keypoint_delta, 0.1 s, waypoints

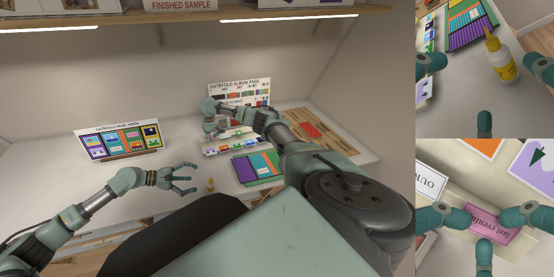R 23 628 557, 9 100 3, -96 9 -28, 30, tips 0 -23 132, 22 11 132, -19 10 132. L -67 565 264, 91 38 17, 21 -7 -97, 86, tips 0 51 146, 44 -25 147, -45 -26 147. Base. Head -29 49. Camera 684, 0 75 66, 100 0 0

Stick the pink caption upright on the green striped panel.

R501455500494501497502499500t500500500i497500499m502499500 L500500499500499496498500504t500500500i500500500m500500500 B500500500 E501500
